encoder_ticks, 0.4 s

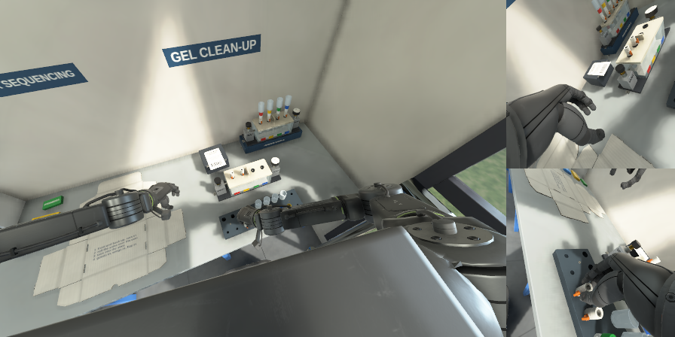R joints 32 40 -91 115 2 -51 54, 317 -35 848, 0 0 -100, 73 68 0, 10, tips 12 27 105, 21 49 106, 5 49 106, -8 34 55, -18 33 50. L joints 74 66 -110 129 22 -51 73, 416 196 983, 1 1 -100, -95 31 -1, 34, tips 13 -16 104, 20 -62 105, 5 -62 105, -9 -34 55, -18 -33 50. Torso joints 872. Base. Head -14 56. Camera 122 -16 1530, 54 -14 -83, -24 -97 0
2408,2502,1013,3356,2073,1468,2658,10,12,27,105,21,49,106,5,49,106,-8,34,55,-18,33,50,2889,2793,791,3521,2295,1465,2880,34,13,-16,104,20,-62,105,5,-62,105,-9,-34,55,-18,-33,50,872,0,0,2048,1889,2686

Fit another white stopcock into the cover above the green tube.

2439,2520,1023,3408,2118,1434,2640,0,14,41,100,19,44,104,5,44,103,-8,34,53,-18,33,48,2888,2793,791,3521,2295,1465,2880,34,13,-16,104,20,-62,105,4,-62,105,-9,-34,55,-18,-33,50,872,0,0,2048,1889,2685
